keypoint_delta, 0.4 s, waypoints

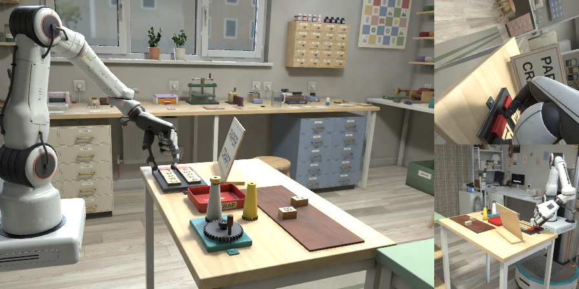R -175 395 1271, 18 83 -53, 94 1 34, 26, tips 21 34 176, 21 99 178, 10 63 93, -14 59 82, -31 58 74. Camera 435, 1 24 97, 100 -3 0

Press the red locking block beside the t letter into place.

R499492499497502499506501502t501499500i501501500m499500508r500501509l501498510
